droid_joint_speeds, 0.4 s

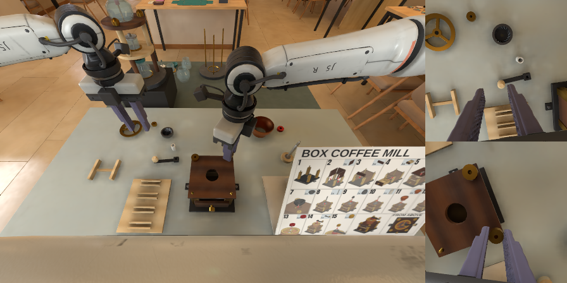R joints 103 23 -104 110 -82 78 -155, 383 -54 144, 0 0 -100, 87 -50 0, 24. L joints 103 49 -101 103 -82 87 -128, 461 234 178, 0 0 -100, -1 -100 0, 38. Torso joints 399. Base. Head 0 54. Camera 143 0 538, 58 0 -81, 0 -100 0

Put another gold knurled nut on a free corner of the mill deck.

[-0.05, 0.02, -0.03, 0.04, -0.07, -0.06, 0.03, 1.00, 0.00, 0.00, 0.00, 0.00, 0.00, 0.00, 0.00, 0.70, 0.000, 0.000, 0.000, 0.000, 0.00, 0.00]
